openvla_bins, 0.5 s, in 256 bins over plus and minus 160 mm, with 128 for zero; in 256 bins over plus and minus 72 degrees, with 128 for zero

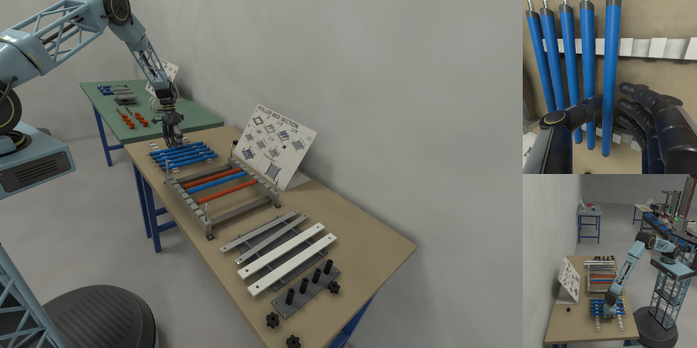R -450 -157 1337, 12 95 28, -62 -14 77, 26, tips 0 -26 176, 30 24 178, 0 23 178, -30 24 178. Base. Camera 1519, 10 -84 -53

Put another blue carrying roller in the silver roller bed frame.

129 134 130 128 128 128 25 128 129 128 128 122 127 128 121 128 128 121 128 128 128 128
